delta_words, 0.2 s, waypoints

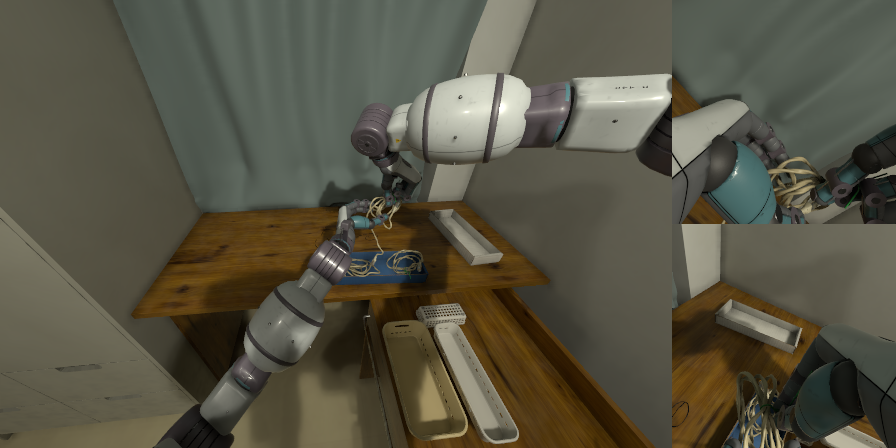R 170 338 594, -11 97 21, 99 8 13, 0, tips 18 50 153, 25 62 154, 9 56 79. L 123 376 591, 87 5 48, 49 0 -87, 50, tips 22 -23 153, 30 -93 155, 6 -94 154. Base. Head 0 36. Camera 751, 0 58 81, 100 0 0

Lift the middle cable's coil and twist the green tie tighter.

R up 1 tipaway 0t507531486i505474487m500499500 L right 5 away 3 open 1t500500500 B500500500
